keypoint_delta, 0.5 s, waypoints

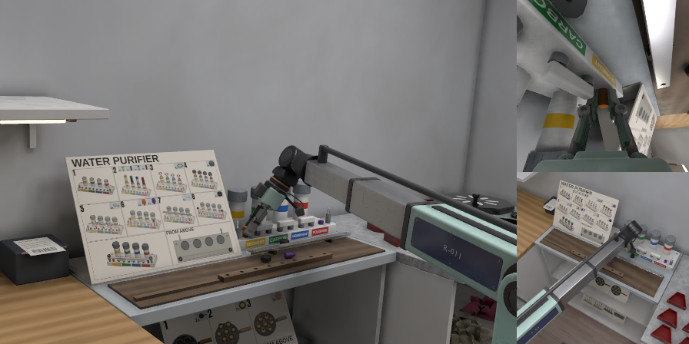R 0 443 1610, -51 85 -8, 17 1 -99, 17. Base. Camera 495, 1 17 99, 100 -6 0

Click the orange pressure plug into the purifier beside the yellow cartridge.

R497501501508504483503503516 B500500500
